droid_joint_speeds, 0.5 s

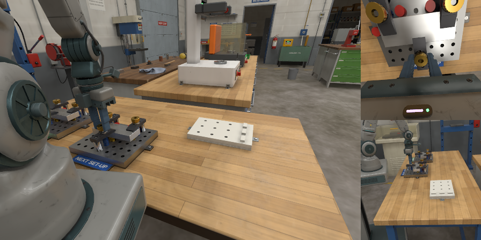R joints -21 17 -8 140 5 23 25, 370 73 97, 1 0 -100, -29 -96 0, 27. Torso joints 543. Base. Camera -71 -238 342, 89 13 -44, 13 -99 -3

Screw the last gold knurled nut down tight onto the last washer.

[-0.44, 0.03, -0.48, 0.01, 0.39, 0.03, 1.62, 0.85, 0.000, 0.000, 0.000, 0.000]
